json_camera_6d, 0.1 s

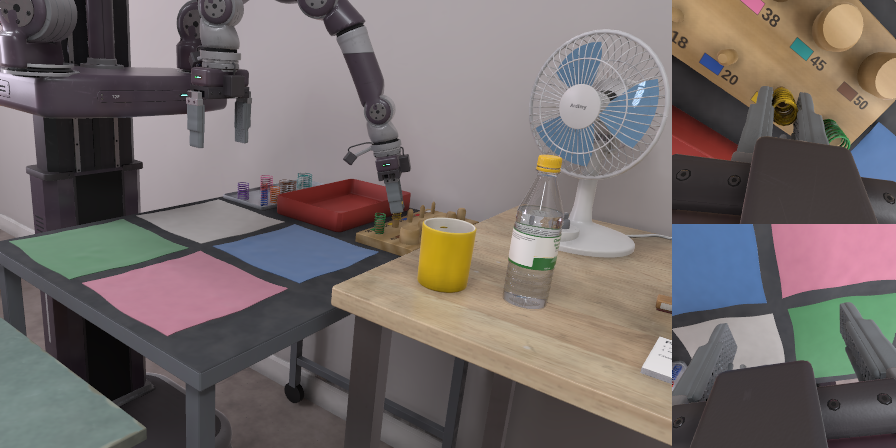R -211 -156 1043, -7 95 30, -62 19 -76, 94. L 142 -42 1336, 20 95 24, -19 28 -94, 21. Base. Camera 421, 7 -95 -30
{"right": {"position": [-0.211, -0.156, 1.043], "rotation": [0.779, 0.239, -0.580, -0.623, 0.190, -0.759], "gripper": 0.094}, "left": {"position": [0.142, -0.042, 1.336], "rotation": [0.962, -0.138, -0.235, -0.190, 0.280, -0.941], "gripper": 0.021}, "base": [0.000, 0.000, 0.000]}

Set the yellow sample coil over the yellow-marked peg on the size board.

{"right": {"position": [-0.211, -0.156, 1.043], "rotation": [0.779, 0.238, -0.580, -0.623, 0.191, -0.758], "gripper": 0.094}, "left": {"position": [0.142, -0.035, 1.338], "rotation": [0.962, -0.139, -0.235, -0.190, 0.280, -0.941], "gripper": 0.018}, "base": [0.000, 0.000, 0.000]}
